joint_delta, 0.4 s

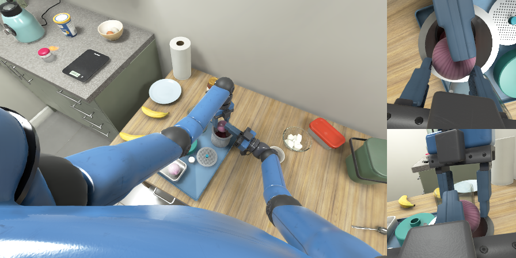R joints 1 17 43 108 -75 -125, 558 -19 168, 39 91 13, 92 -39 1, 0. L joints -19 37 51 6 -92 -118, 594 16 136, -9 -8 -99, -68 73 0, 54. Torso joints 768. Base. Camera 95 17 917, 48 13 -87, 26 -97 0

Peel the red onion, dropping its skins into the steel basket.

R516489516489488509500 L500499503500499502491 B500500500
